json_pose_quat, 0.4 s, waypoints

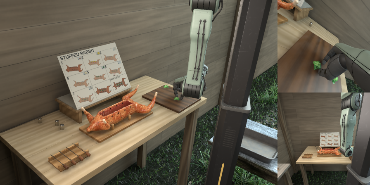R 191 -403 35, 0 -1 -100, 82 -57 0, 10, tips 20 36 148, 21 76 150, 8 53 90, -13 48 80. Base. Camera -15 1236 839, 25 -86 -44, -95 -30 4
{"arm": {"position": [0.191, -0.403, 0.035], "rotation": [0.003, 0.885, 0.466, -0.001], "gripper": 0.010, "thumb": [0.020, 0.036, 0.148], "index": [0.021, 0.076, 0.150], "middle": [0.008, 0.053, 0.090], "ring": [-0.013, 0.048, 0.080]}, "base": [0.000, 0.000, 0.000]}

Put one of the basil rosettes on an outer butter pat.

{"arm": {"position": [0.194, -0.347, 0.035], "rotation": [0.002, 0.757, 0.653, 0.004]}}
